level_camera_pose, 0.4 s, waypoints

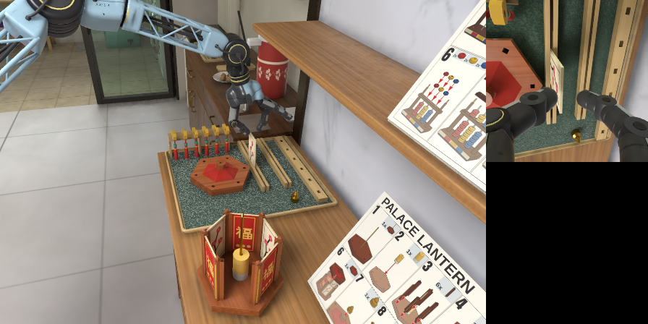R 52 585 1061, 25 97 7, 93 -26 27, 22, tips 0 -23 175, 30 123 158, 0 22 178, -30 124 157. Base. Camera 1533, 2 57 82, 100 -3 0
R513646515525597507593474527022t500500500i500500500m500500500r500500500 B500500500

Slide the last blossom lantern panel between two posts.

R513657515513599506595486528022t500501500i500502498m500499500r500499501
